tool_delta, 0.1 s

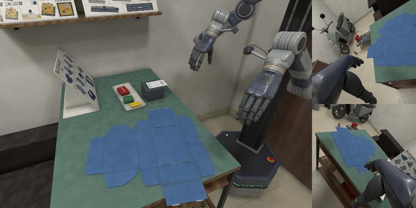R 233 352 844, 0 100 0, -74 0 -67, 96, tips 15 -12 123, 21 106 124, 4 106 125, -13 107 122, -28 104 102. L 310 368 481, 0 100 0, 74 0 67, 96, tips 15 12 123, 21 -106 124, 4 -106 125, -13 -107 122, -28 -104 102. Base. Camera 1387, -1 57 82, 100 2 0

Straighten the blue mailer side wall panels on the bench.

R500501500500500500500 L499499501500500500500 B526517468
